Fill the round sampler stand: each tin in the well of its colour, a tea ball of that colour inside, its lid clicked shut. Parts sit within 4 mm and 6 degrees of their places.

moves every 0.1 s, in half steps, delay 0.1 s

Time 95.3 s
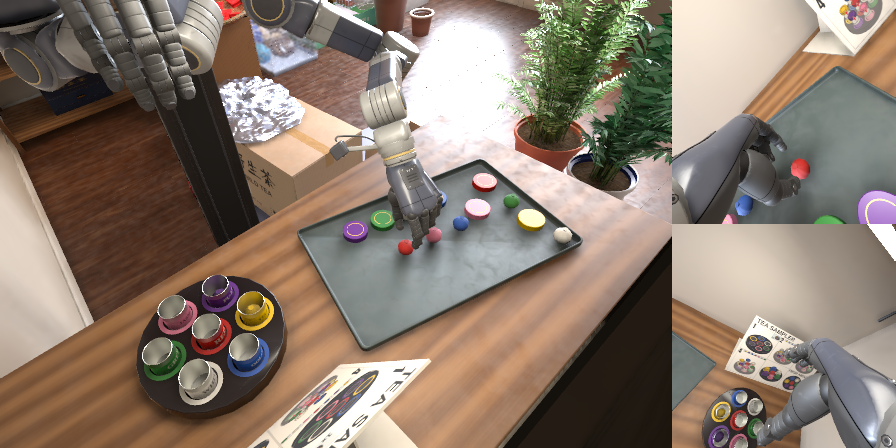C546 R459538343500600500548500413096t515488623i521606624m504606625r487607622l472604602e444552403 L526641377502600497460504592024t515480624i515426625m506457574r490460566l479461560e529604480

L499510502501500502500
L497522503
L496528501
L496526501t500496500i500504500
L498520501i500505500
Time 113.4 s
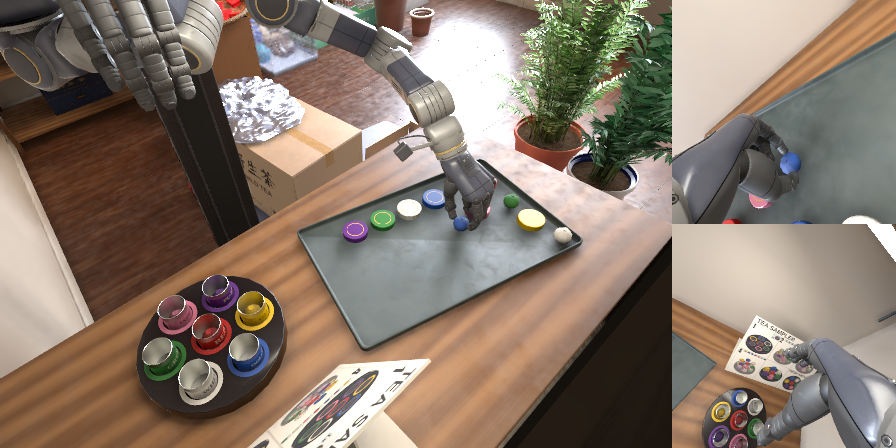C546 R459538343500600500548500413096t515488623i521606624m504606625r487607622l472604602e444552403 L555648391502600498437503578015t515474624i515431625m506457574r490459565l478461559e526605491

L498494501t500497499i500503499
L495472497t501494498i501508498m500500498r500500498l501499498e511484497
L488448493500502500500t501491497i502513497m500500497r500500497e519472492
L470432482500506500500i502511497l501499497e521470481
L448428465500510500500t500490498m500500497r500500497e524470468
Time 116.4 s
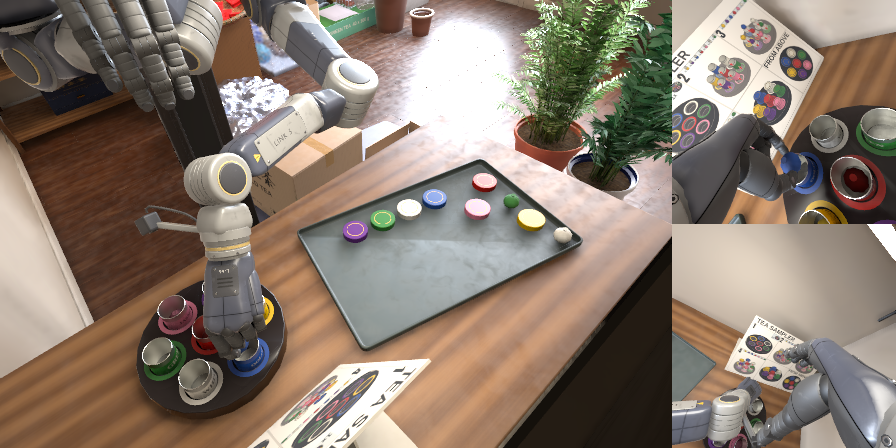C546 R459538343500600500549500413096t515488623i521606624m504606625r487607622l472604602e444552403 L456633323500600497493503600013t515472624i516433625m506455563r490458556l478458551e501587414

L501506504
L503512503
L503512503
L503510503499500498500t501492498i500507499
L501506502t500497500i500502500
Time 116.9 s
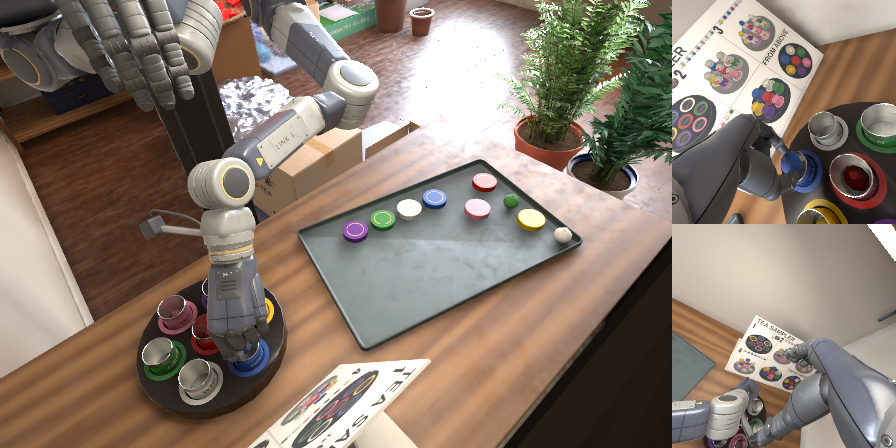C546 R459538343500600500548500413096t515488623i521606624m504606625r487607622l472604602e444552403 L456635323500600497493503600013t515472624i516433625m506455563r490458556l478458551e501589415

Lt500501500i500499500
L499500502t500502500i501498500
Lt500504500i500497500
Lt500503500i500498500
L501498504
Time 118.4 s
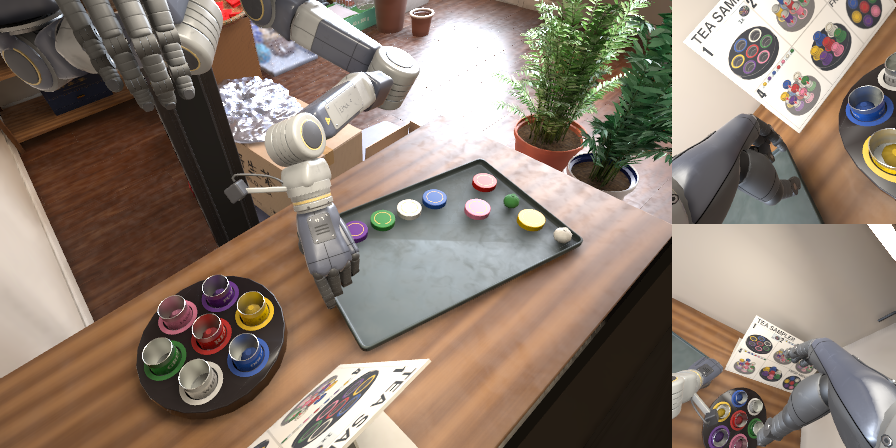C546 R459538343500600500549500413096t515488623i521606624m504606625r487607622l472604602e444552403 L490633344501600496466504594024t515481624i515426625m506457573r490460564l478460559e523593438

L587498560502478499500e528508567
L587500560502478499500e524504566
L589498559500480500500e518508566
L589498559500480500500e515506564
L586500558502478499500e512502561
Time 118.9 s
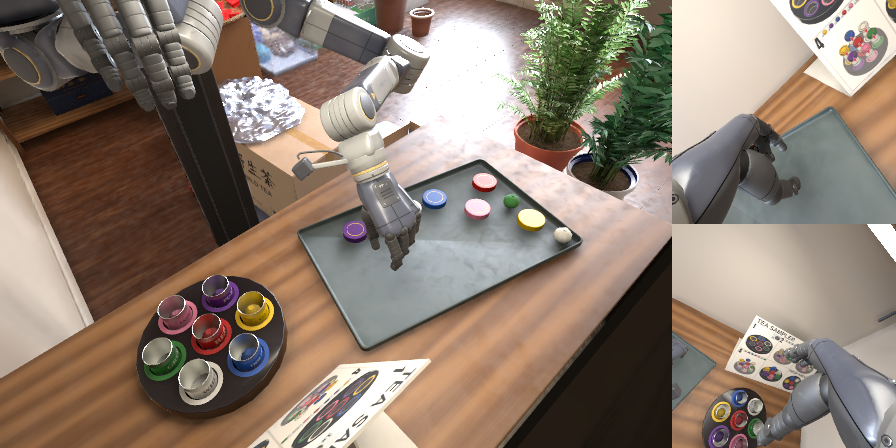C546 R459538343500600500549500413096t515488623i521606624m504606625r487607622l472604602e444552403 L516633361502600497448503585025t515481624i515426625m506456574r490460566l478460559e530596458

L586500558501478498500e509500558
L589498559501480498500e505502557
L589498559500480500500e503500551
L587498560500478500500e502498549
L587498560500478500500e499498544
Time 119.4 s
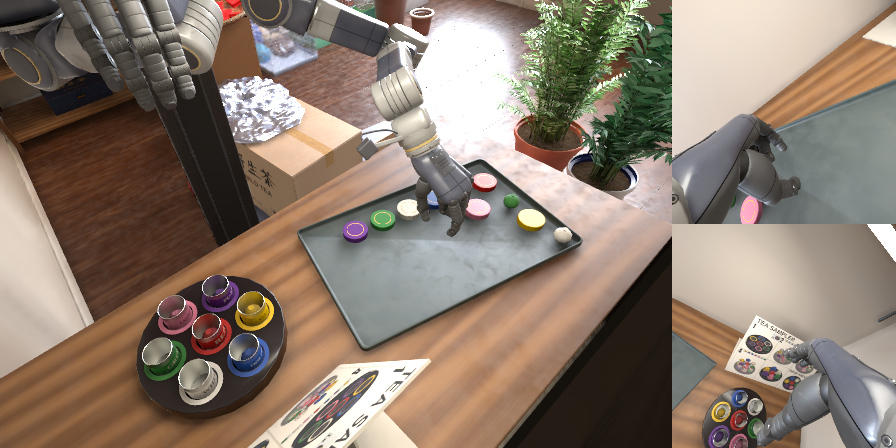C546 R459538343500600500549500413096t515488623i521606624m504606625r487607622l472604602e444552403 L541633377502600498432503573025t515481624i515426625m506456574r490460566l478460559e533597475

L586498558500480500500e497498540
L586498558502480499500e498496534
L589500559501478498500e498496530
L589504559499478498500e498496528
L584512556500480500500e496500522
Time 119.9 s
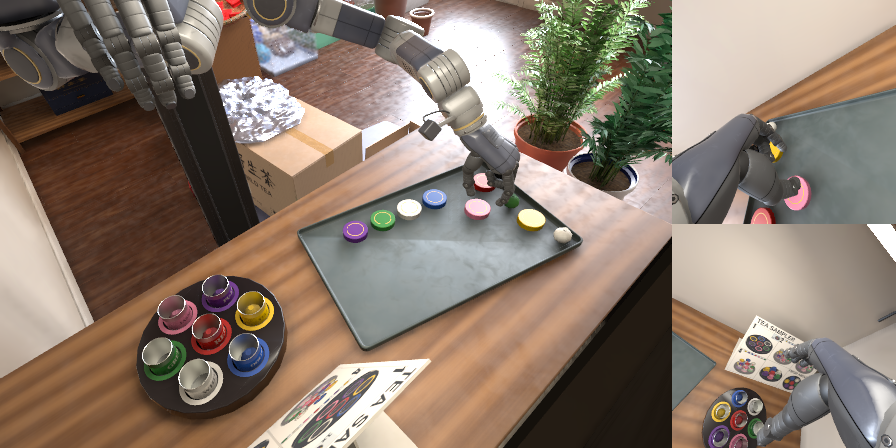C546 R459538343500600500549500413096t515488623i521606624m504606625r487607622l472604602e444552403 L567633393503600499418503558025t515481624i515426625m506456574r490460566l478460559e532596486

L574520551500482500500e496502514
L551530537499486498500e494508508
L527532521499492498500
L511520509
hold
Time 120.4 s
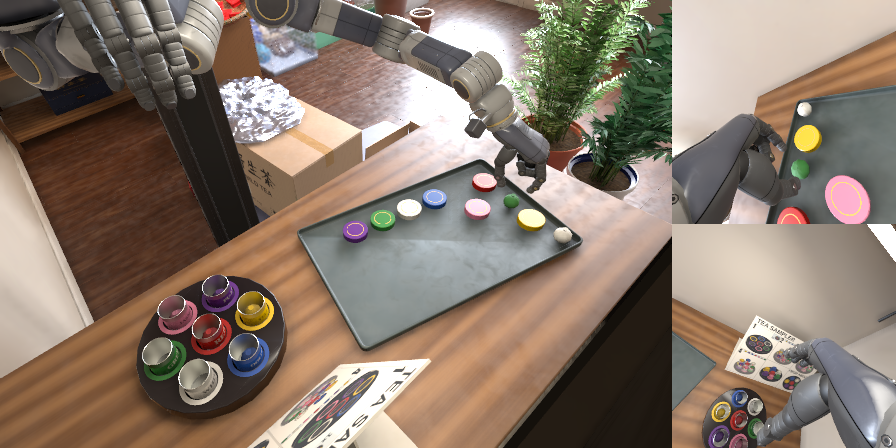C546 R459538343500600500548500413096t515488623i521606624m504606625r487607622l472604602e444552402 L584640404503600499411503545025t515481624i515426625m506456574r490460566l478460559e531598491

L496498501
hold
hold
hold
L496510499
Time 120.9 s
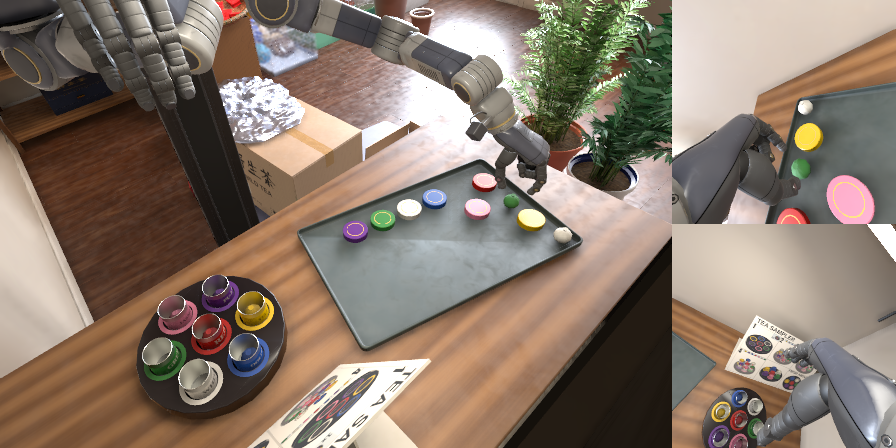C546 R459538343500600500548500413096t515488623i521606624m504606625r487607622l472604602e444552403 L585641404503600499411503545025t515481624i515426625m506456574r490460566l478460559e530598491

L496522499
L496528499
L496524501t500496500i500504500
L496518501t500495500
L496512501t500495500i500505500
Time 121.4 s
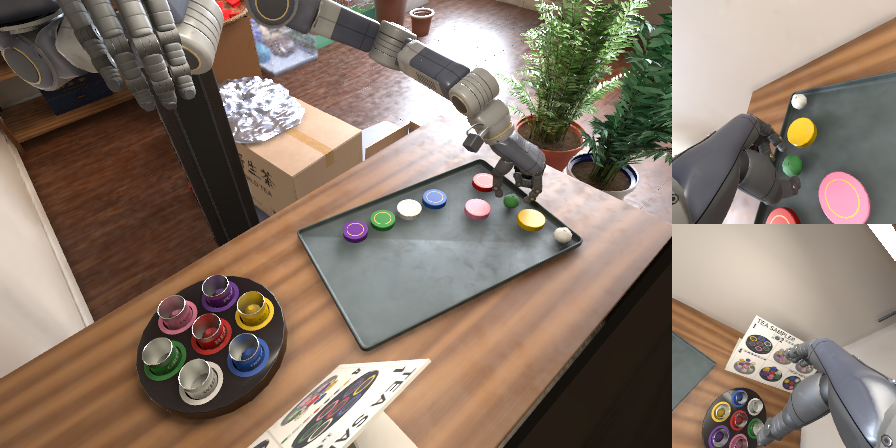C546 R459538343500600500548500413096t515488623i521606624m504606625r487607622l472604602e444552403 L584647404503600499411503545022t515479624i515427625m506456574r490460566l478460559e529601490

L498504501t500495500i500505500
Lt500496500
Lt500496500i500505500
Lt500499500i500501500
Lt500495499i500505499m500500499r500500499
L496494501t501491497i501509497m500500497r500500497l501500498
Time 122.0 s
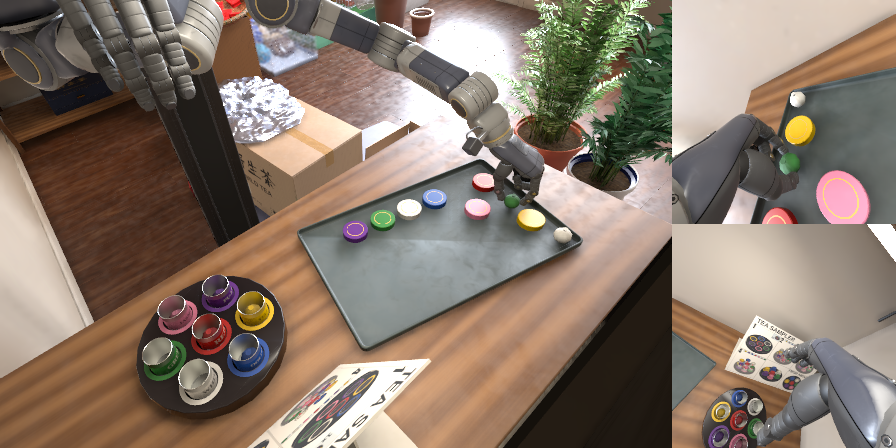C546 R459538343500600500548500413096t515488623i521606624m504606625r487607622l472604602e444552403 L585649404503600499411503545015t515474625i515432626m506456574r490460566l478460559e528602490

L493472498t501489497i502511497
L486446496500502500500m500500497r500500497l501500497e515476500
L466430485500506500500t501488497i501511497m500500497r500500497e516470499
L444428473500510500500m500500497l500500498e515474493
L421442461500514500500m500500497r500500497l500500498e512482486
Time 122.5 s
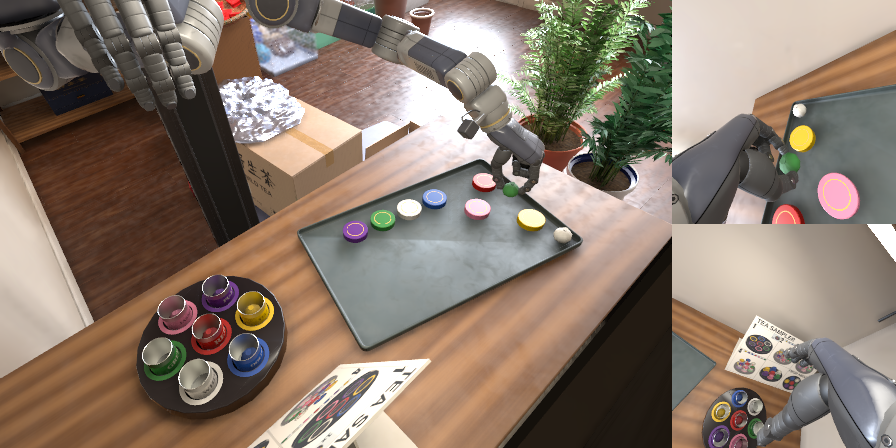C546 R459538343500600500548500413096t515488623i521606624m504606625r487607622l472604602e444552402 L579637402503600498412504548013t515473624i516433625m506456570r490460561l479460556e531598491

L409464454500518500500e509492481
L404482451500518500500m500500497r500499497l500499498e505500474
L402490452500518500500e503504468
L402496452500520500500m500500497l500499498e504504463
L402498452501520502500m500500497r499499498l500499498e502504458
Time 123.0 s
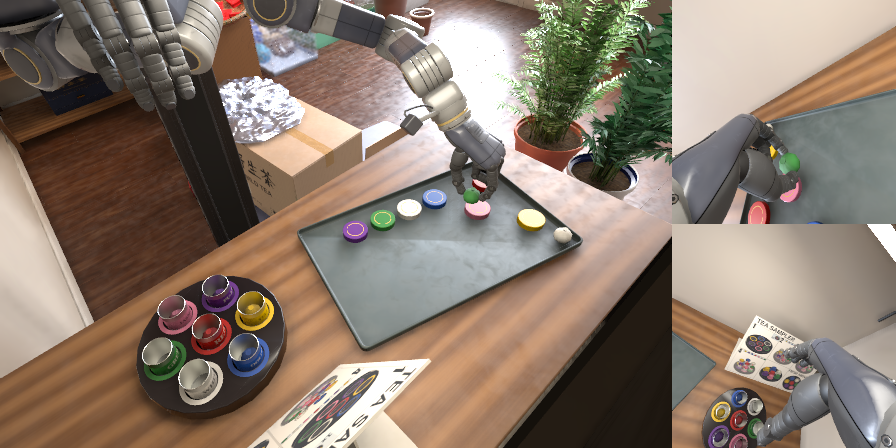C546 R459538343500600500548500413096t515488623i521606624m504606625r487607622l472604602e444552402 L554630389504600498422504562013t515473624i515433625m506456566r491459558l479459553e532596485

L402498450501518502500e502504451
L402500450500518500500e500502446
L402500450500518500500m500499499r500498499e499502442
L402498452500518500500e496500439
L402498452500518500500e493498435
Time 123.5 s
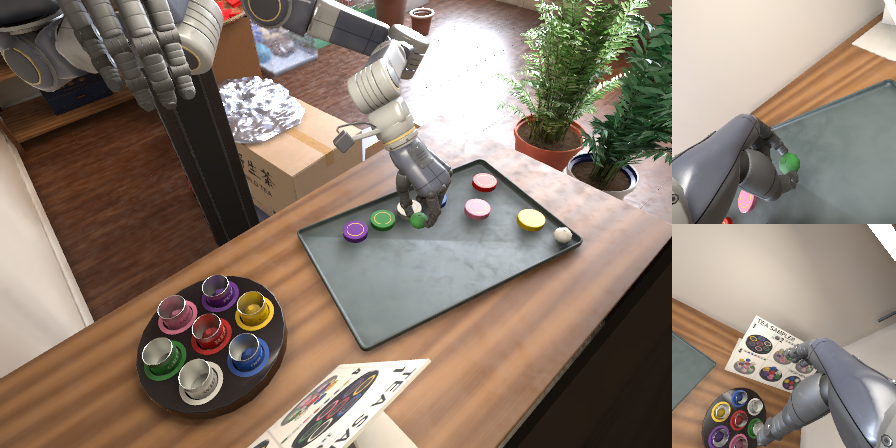C546 R459538343500600500548500413096t515488623i521606624m504606625r487607622l472604602e444552403 L527630375503600498434503575013t515473624i515433625m506455563r490458556l478458552e533597472

L402498452500518500500e490498432
L402498450500520500500e485498429
L402498450500520500500e480496427
L402498452499518502500e476494426
L400498453499518502500e472494427
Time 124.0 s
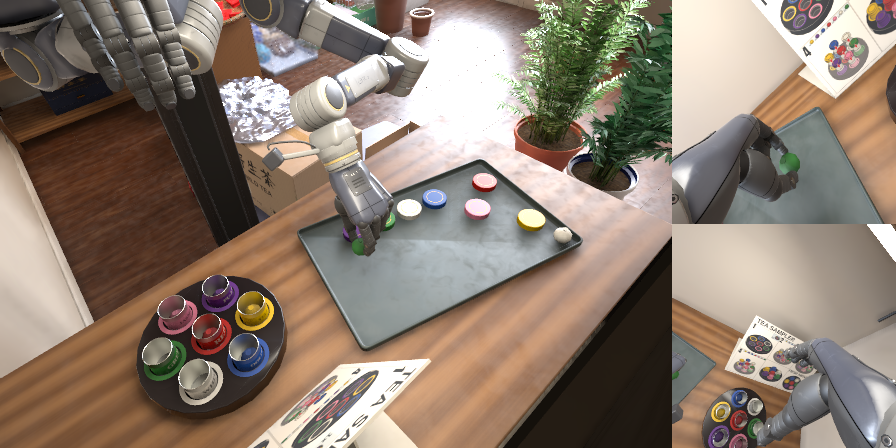C546 R459538343500600500548500413096t515488623i521606624m504606625r487607622l472604602e444552403 L500630362502600498448503586014t515473624i515433625m506455563r490457556l478458551e529596453

L402498452500518500500e466492427
L402498452500518500500e459490427
L402498450498518501500e456490430
L402498450498518501500e453490433
L402498452498518501500e448488436
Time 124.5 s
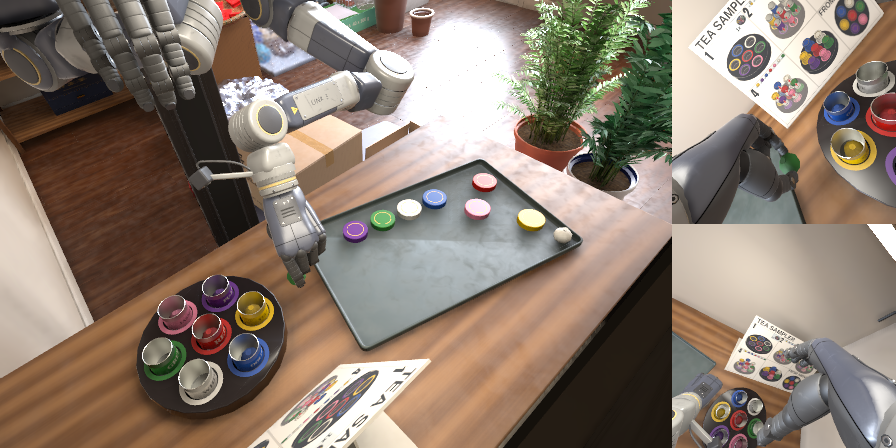C546 R459538343500600500549500413096t515488623i521606624m504606625r487607622l472604602e444552403 L473630348501600497464503593014t515473624i515433625m506455563r490457556l478458551e519593432

L402498452498520501500e442486440
L402498452500520500500e439486443
L402498452498518501500e433484445
L404500451498518501500e431484450
L405500453498518501500e426484455
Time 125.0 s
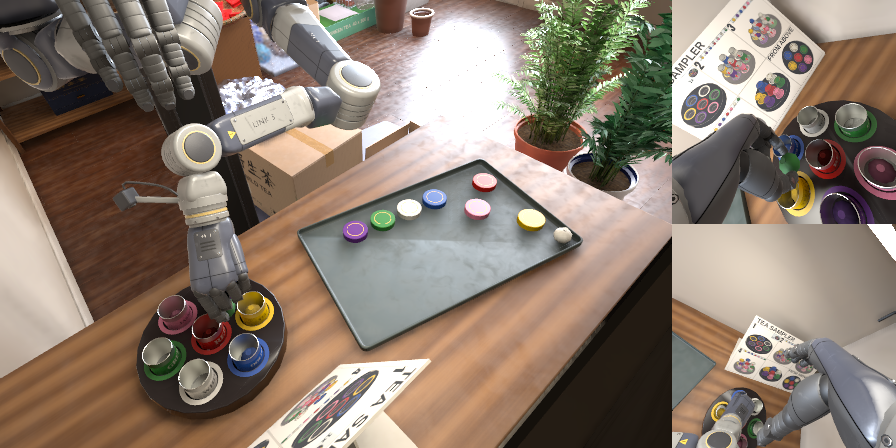C546 R459538343500600500548500413096t515488623i521606624m504606625r487607622l472604602e444552403 L446630335501600497481503598014t515473624i515433625m506455563r490457556l478458551e502589416

L407502455498518501500e421486459
L412504457498516499500e421486467
L431510466498512501500e437490477
L456514478498510501500e457498488
L481510491
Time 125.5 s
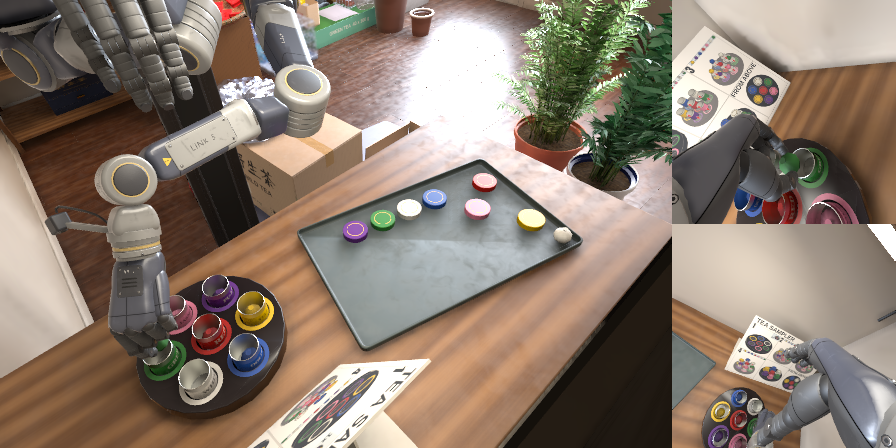C546 R458538343500600500549500413096t515488623i521606624m504606625r487607622l472604602e444552403 L423632323501600497496503600014t515473624i515433625m506455563r490457556l478458551e481585406

L496502499
hold
hold
hold
Lt500489498l500500499
hold
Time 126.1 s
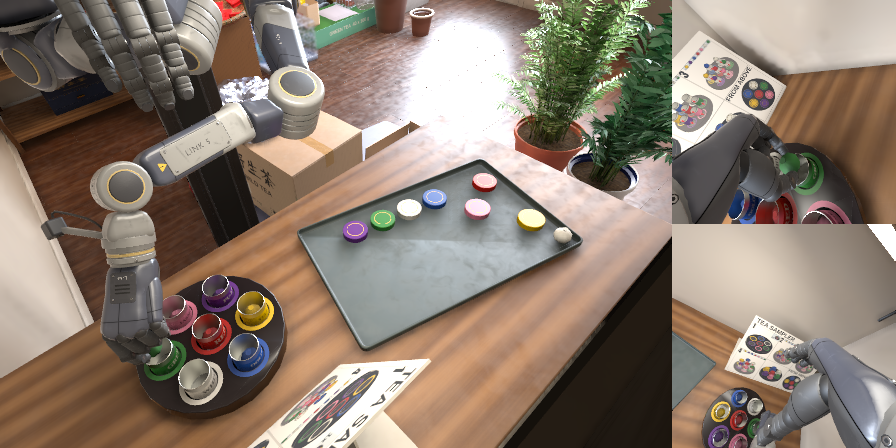C546 R459538343500600500549500413096t515488623i521606624m504606625r487607622l472604602e444552403 L422633322500600496497504600014t515473624i515433625m506455563r490457556l478458551e479585405

L503500503
hold
hold
hold
L499504504
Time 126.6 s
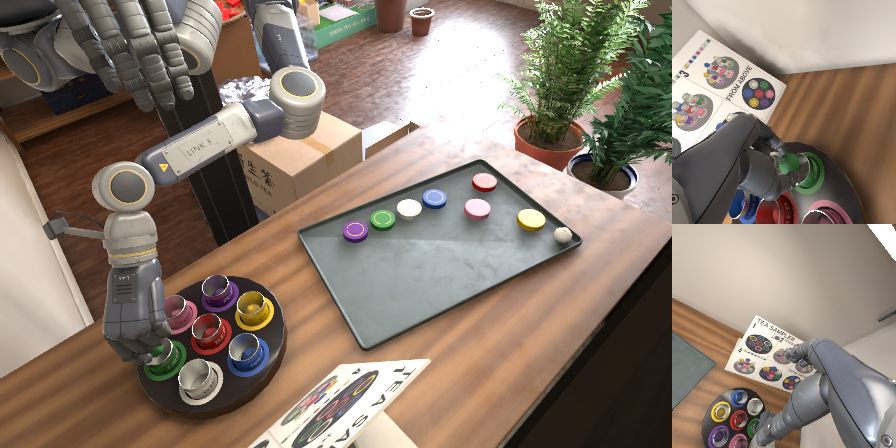C546 R459538343500600500548500413096t515488623i521606624m504606625r487607622l472604602e444552403 L422633323500600496497504600014t514473624i515433625m506455563r490457556l478458551e479585406

L497510505
L499512504
L499510504t501491498i502508498
L499506502t500497499i500503499
L499502502t500501500i500499500
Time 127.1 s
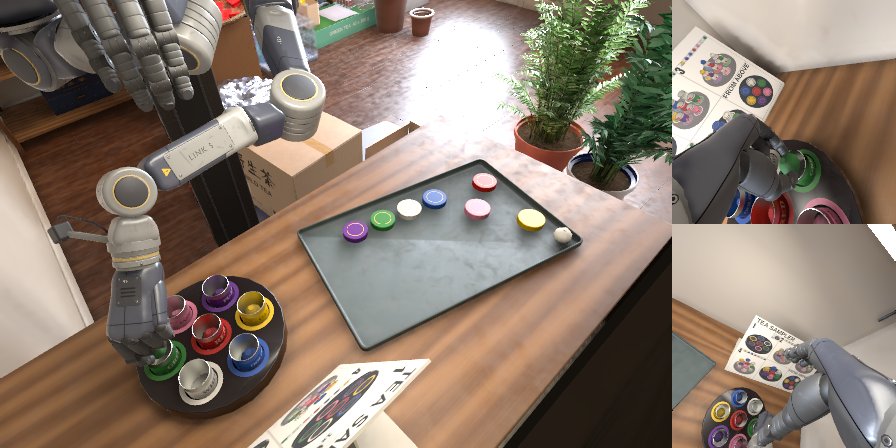C546 R459538343500600500548500413096t515488623i521606624m504606625r487607622l472604602e444552403 L422636323500600496497504600014t514473624i515433625m506455563r490457556l478458551e479587406

Lt500502500i499498500
Lt500503500i500497500
Lt500503500i500497500
L503496503t500504500m500500501r500501501l500500501
L521490508500496500500m500501505r500502504l500501503
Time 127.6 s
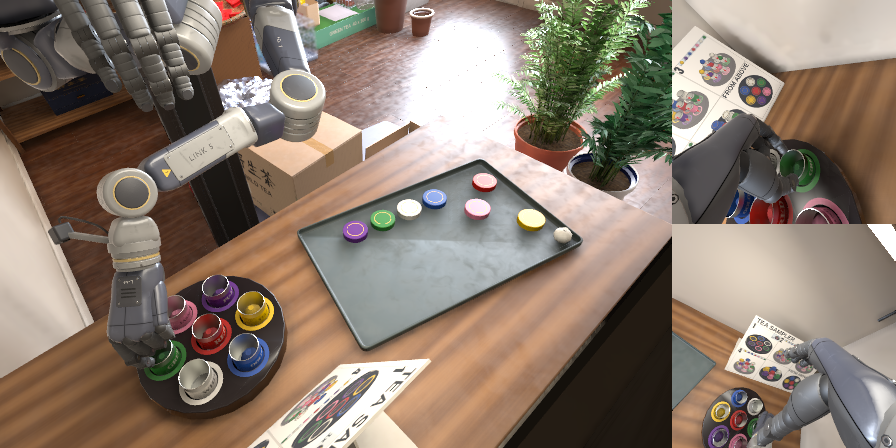C546 R459538343500600500548500413096t515488623i521606624m504606625r487607622l472604602e444552403 L422636323500600496497504600019t514477624i515429625m506455563r490457556l478458551e479587406

L546484515500492500500t501502500m500501506l501503504
L573486526501488502500m500500506r500502506l501501504
L591490533500486500500t501500500i500499500m500500506r500500504e573508528
L600494535500484500500m500500502r500500503l500500502e575506534
L603496536502484499500m500500502r500500502l500500502e570510540
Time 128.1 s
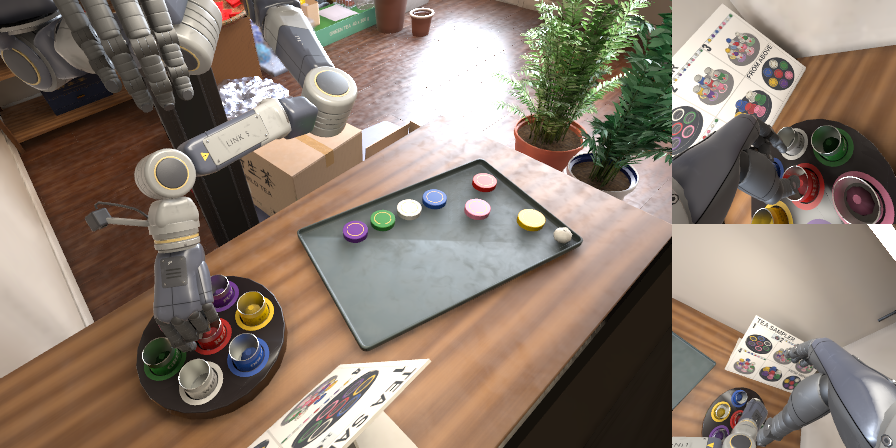C546 R459538343500600500549500413096t515488623i521606624m504606625r487607622l472604602e444552403 L440633329501600496487504599022t515479624i515428625m507456571r490459562l478460555e492589410

L601498537502484499500m500500502r500500502e566514545
L600500535500484500500m500500503r500500502l500500502e562512546
L600500535500484500500r500500502e557510550
L600498535502484499500e551510552
L600498535502482499500l501500501e547508553
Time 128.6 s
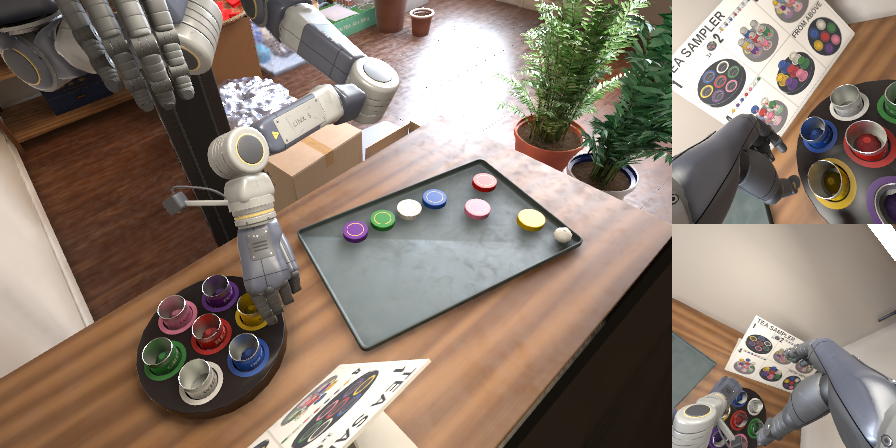C546 R459538343500600500548500413096t515488623i521606624m504606625r487607622l472604602e444552403 L469633338501600496472504596022t515479624i515428625m507456574r490459565l478460558e511592424

L600500535500482500500e543508554
L600500535500484500500e539506555
L600500535502484499500l500500501e535504554
L600498533502484499500e530504552
L600498533500484500500e528504552
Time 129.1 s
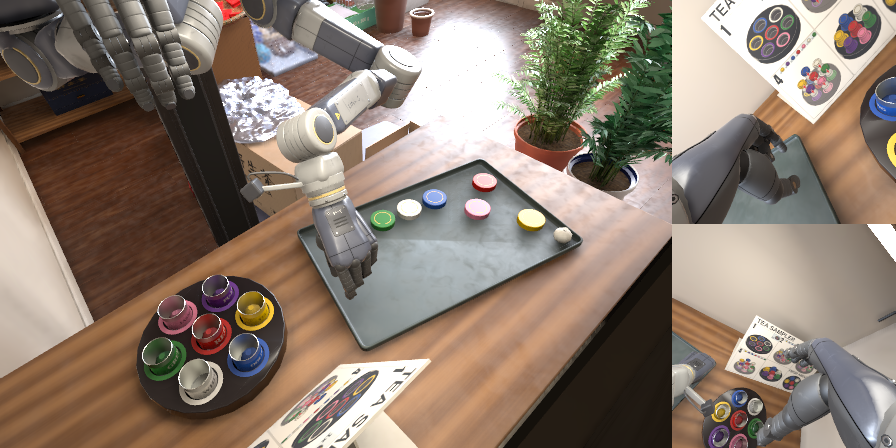C546 R459538343500600500549500413096t515488623i521606624m504606625r487607622l472604602e444552403 L498633347501600497456503590022t515479624i515428625m507456574r490459566l479461559e523594439

L600498535500484500500e524502551
L600498535499484498500e521500548
L598498535499484498500e518498545
L598498533500484500500e514498540
L600498533500482500500e513496536
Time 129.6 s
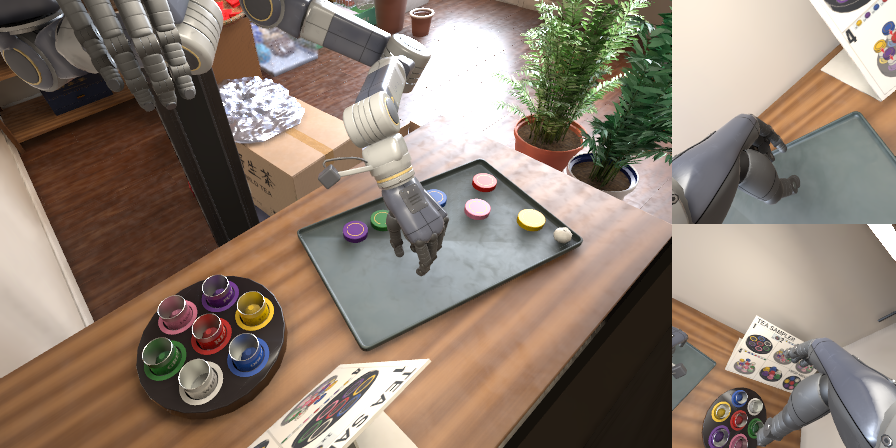C546 R459538343500600500548500413096t515488623i521606624m504606625r487607622l472604602e444552403 L526633356501600497443503582022t515479624i515428625m507456574r490459566l478461560e530595454

L600500535501482498500e512494532
L600498535501484498500e509494529
L600496533500484500500e507492523
L598498533500484500500e508490519
L598498535500484500500e507490515
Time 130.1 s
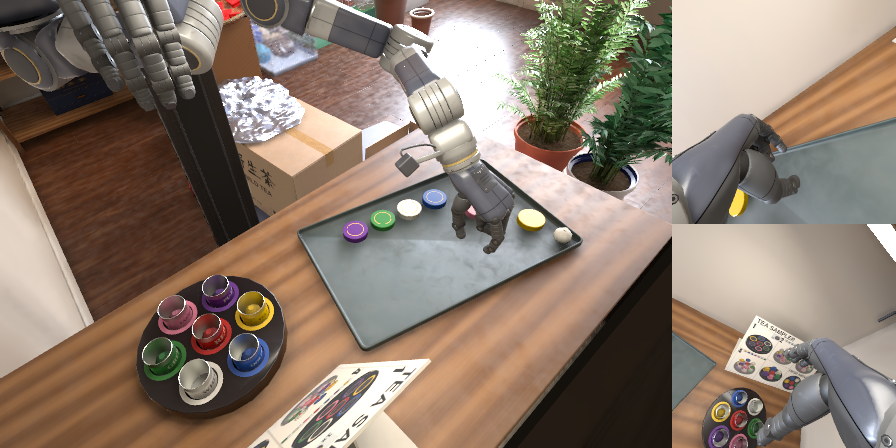C546 R459538343500600500548500413096t515488623i521606624m504606625r487607622l472604602e444552403 L555633365502600498431503572022t515479624i515428625m507456574r490459566l478461560e533593463

L600498535499482498500e505490509
L598498533499482498500e505488503
L598500533499484498500e505486496
L600502533499484498500e503486489
L593512533500484500500e501488481
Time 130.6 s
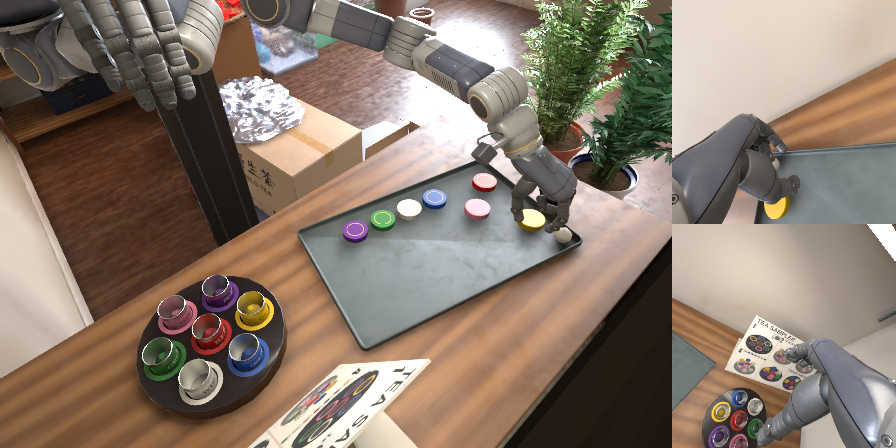C546 R459538343500600500548500413096t515488623i521606624m504606625r487607622l472604602e444552403 L584633374502600498420503560022t515479624i515428625m507456574r490459566l478461560e535590466

L584520531500486500500e499490477
L558530520499490498500
L533532511499494498500
L510520505
L499504502499498498500
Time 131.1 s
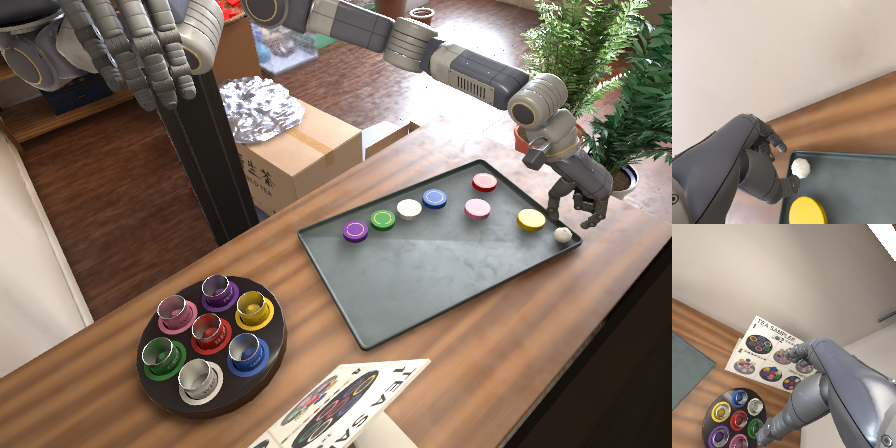C546 R459538343499600500548500413096t515488623i521606624m504606625r487607622l472604602e444552403 L601641379502600498415502552022t515479624i515428625m507456574r490459566l478461560e534588461

hold
hold
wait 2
L496498499
L493496498
L494496500
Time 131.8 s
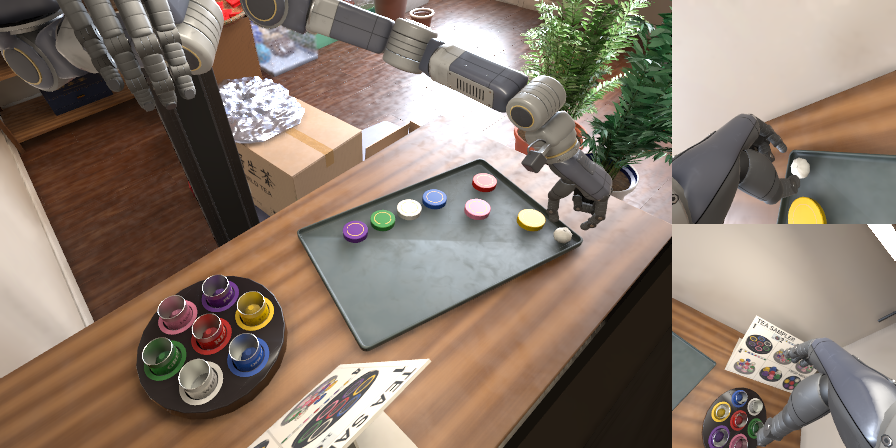C546 R459538343500600500548500413096t515488623i521606624m504606625r487607622l472604602e444552403 L601641379502600498414503551022t515479624i515428625m507456574r490459566l478461560e534589461

hold
hold
hold
L498510501
L498522501499502498500
L498528501
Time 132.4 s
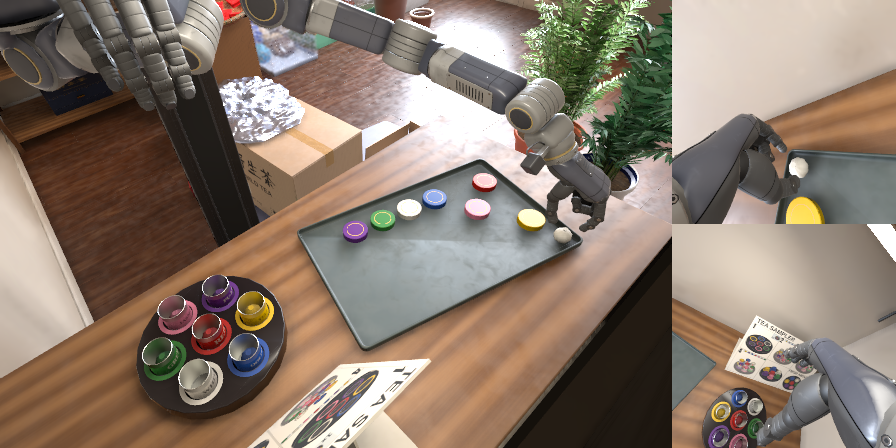C546 R459538343500600500548500413096t515488623i521606624m504606625r487607622l472604602e444552403 L601643379502600498414503552022t515479624i515428625m507456574r490459566l478461560e534589460

L498526501t500496500i500503500
L496520501t500495500i500504500
L496510501t500495500
Lt500495500i500504500
Lt500496500i500504500
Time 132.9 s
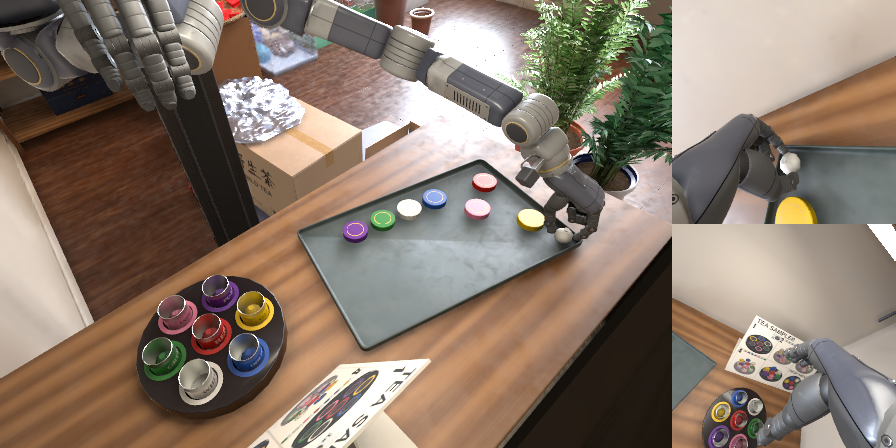C546 R459538343500600500548500413096t515488623i521606624m504606625r487607622l472604602e444552403 L601648379503600498415504552016t515474624i515431625m507456574r490459566l478461560e533592460

L496498501t500500499i500499500
Lt500496499i501504499l500500499
Lt501492498i502508498m500500497r500500497l500500498
Lt501489498i502511498l501500497
Lm500500497
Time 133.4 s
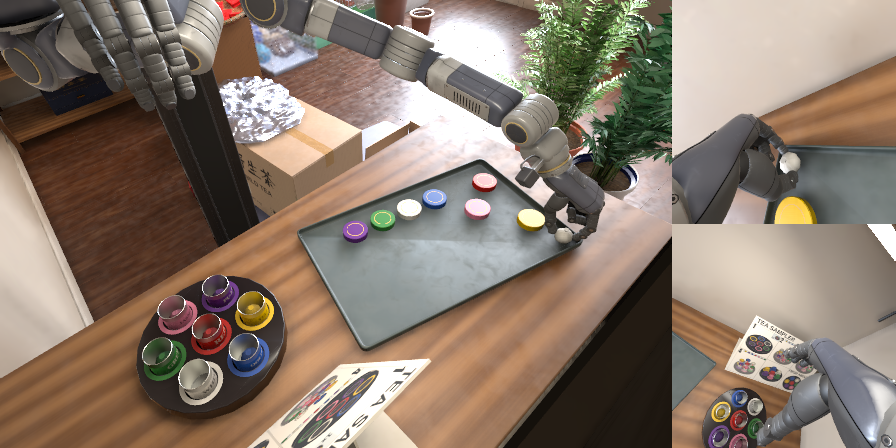C546 R459538343500600500548500413096t515488623i521606624m504606625r487607622l472604602e444552403 L601649379503600498415504552013t515472624i516432625m507456572r490459564l478460558e533592460

Li501510498m500500497r500500497l501499498
L496494501t501490497i501511497m500500497l501500498
L494474500m500500497r500500497l500500498
L489448497500502500500m500500497r500500497l500500498
L467430489500506500500e512476511
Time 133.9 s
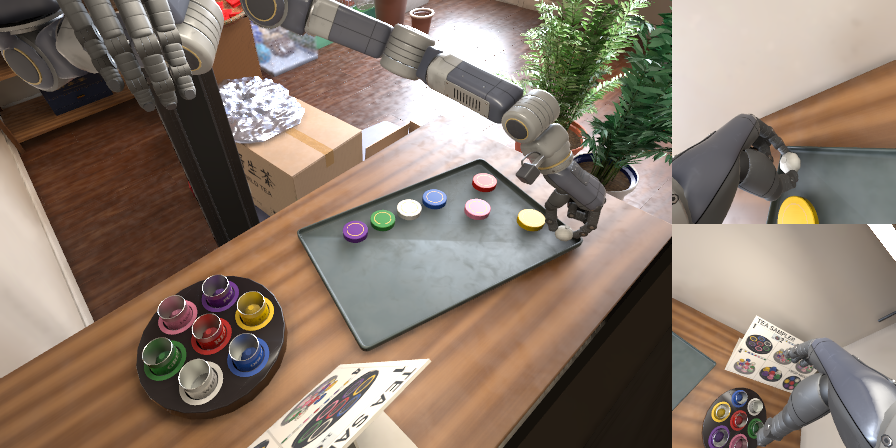C546 R459538343499600500548500413096t515488623i521606624m504606625r487607622l472604602e444552403 L600645379503600498415504552013t515472624i516433625m507456568r490460560l479460555e533592460

L444428479500510500500i501510498m500500497r500499497l500499498e510480514
L424442470500512500500e507488508
L410462464502514499500m500500497l500499498e501496504
L403478462502516499500m500499498r499499499l500499498e498504494
L401490461501518502500e495508491
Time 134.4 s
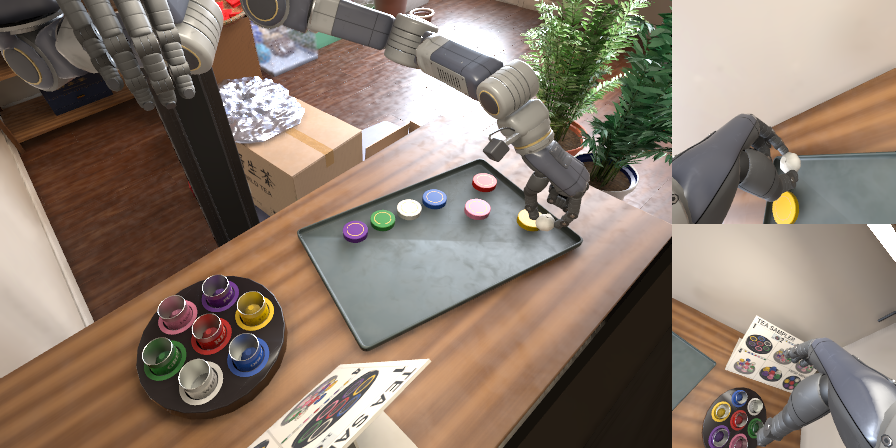C546 R459538343500600500548500413096t515488623i521606624m504606625r487607622l472604602e444552403 L582630371504600498421504561013t515472624i515433625m507456564r490459557l478459552e535588464

L401496461501518502500e495506485
L400498459500518500500r500499499
L401498461500516500500
L403498460500516500500
L403498460501516502500e490504467
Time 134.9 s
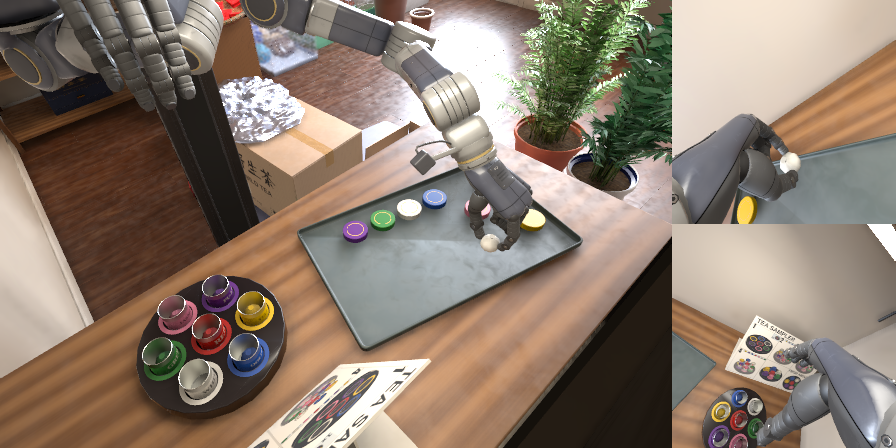C546 R459538343499600500548500413096t515488623i521606624m504606625r487607622l472604602e444552403 L555630361503600497432504573013t515472624i515433625m507455563r490457556l478458551e534591461

L401498461501518502500e492496465
L401498461500518500500e489498462
L403498460500516500500e485500457
L401498461500516500500e482502453
L401498461500516500500e481496451
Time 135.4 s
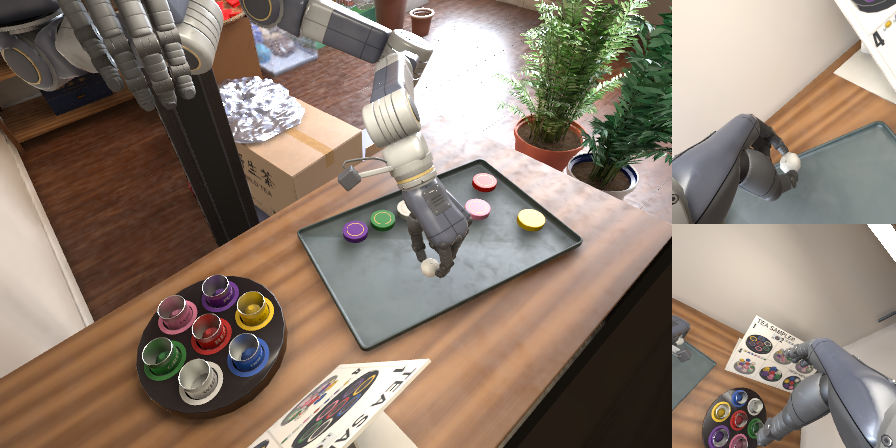C546 R459538343500600500549500413096t515488623i521606624m504606625r487607622l472604602e444552403 L528630350502600497445503583013t515472624i515433625m507455563r490457556l478458551e530591451

L403498460500518500500
L403498460498518501500
L403498460498516501500
L403498460500516500500e466490443
L401498461500516500500e464486442
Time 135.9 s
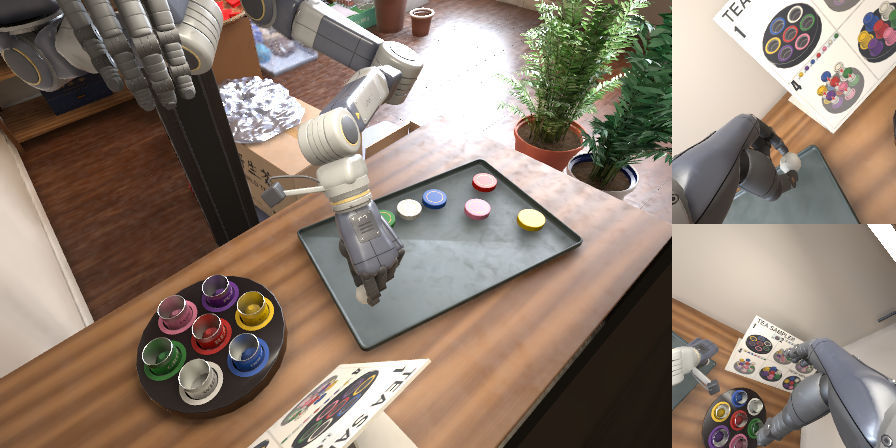C546 R459538343499600500548500413096t515488623i521606624m504606625r487607622l472604602e444552403 L501630338502600497459504591013t515472624i515433625m507455563r490457556l478458551e523591437

L401498461500516500500e458490444
L403498460500518500500e454492445
L403498460498518501500e451490448
L401498463498516501500e447488449
L403498462500516500500
